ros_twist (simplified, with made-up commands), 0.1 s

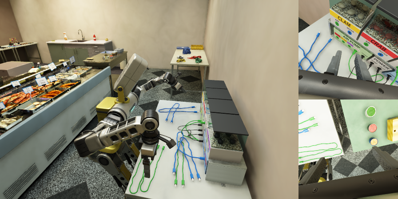R 350 -460 362, 0 0 -100, 0 -100 0, 110. L 434 389 323, 64 36 -67, 48 -87 -1, 32. Base. Camera 475 -956 911, -22 87 -45, 97 24 -2

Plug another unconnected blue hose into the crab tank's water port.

right_twist: {linear: {x: 0.000, y: 0.000, z: 0.000}, angular: {x: 0.00, y: 0.00, z: 0.00}}
right_gripper: {position: 0.110}
left_twist: {linear: {x: 0.045, y: 0.183, z: -0.128}, angular: {x: 0.01, y: 0.09, z: 0.00}}
left_gripper: {position: 0.032}
cmd_vel: {linear: {x: 0.000, y: 0.000}, angular: {z: 0.00}}
